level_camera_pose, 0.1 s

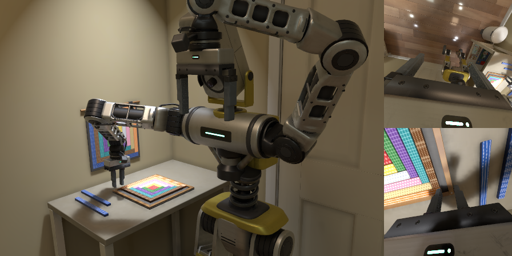R -354 579 1430, -4 100 -4, -68 -6 -73, 30. L 23 118 660, 0 100 0, -72 0 69, 110. Base. Camera 628, -1 22 97, 100 3 0
R411645608496600496432494427030 L506529415500600500428500569110 B500500500

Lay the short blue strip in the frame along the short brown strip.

R397646601498600499432498427030
